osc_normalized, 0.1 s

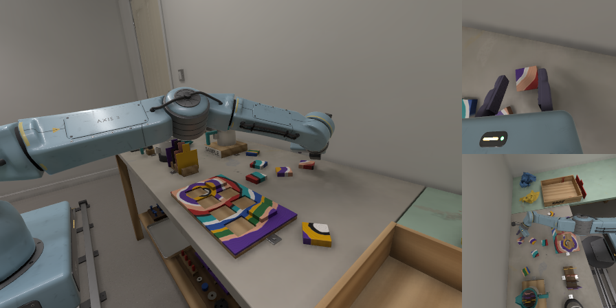R 885 -127 65, 75 36 -55, 43 -90 0, 53. Camera 252 -495 302, 56 77 -32, 79 -60 -6

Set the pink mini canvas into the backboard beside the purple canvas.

[0.000, 0.002, -0.003, 0.001, 0.001, -0.007, -0.48]
